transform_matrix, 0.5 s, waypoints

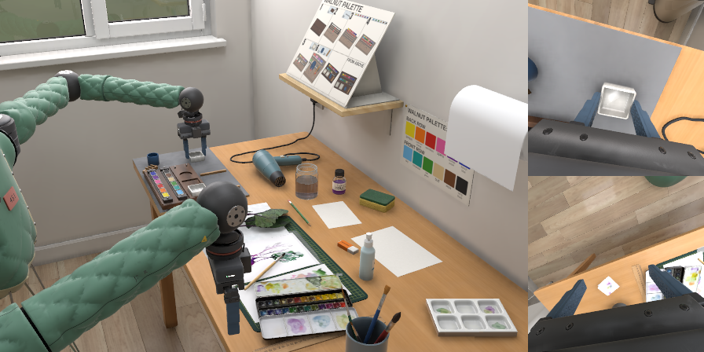R 608 -607 191, 0 0 -100, 0 100 0, 110. L 688 506 31, 0 -1 -100, 99 15 0, 53. Base. Camera 483 -1450 857, 21 88 -43, 97 -24 -2
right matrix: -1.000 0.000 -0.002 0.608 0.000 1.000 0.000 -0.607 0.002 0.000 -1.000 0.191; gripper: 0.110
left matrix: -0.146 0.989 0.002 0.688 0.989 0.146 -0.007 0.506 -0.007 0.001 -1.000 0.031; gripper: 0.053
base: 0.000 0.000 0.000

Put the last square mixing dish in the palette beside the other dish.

right matrix: -1.000 0.000 -0.002 0.608 0.000 1.000 0.001 -0.607 0.002 0.001 -1.000 0.191
left matrix: -0.146 0.989 0.001 0.684 0.989 0.146 -0.004 0.484 -0.005 0.001 -1.000 0.082; gripper: 0.043
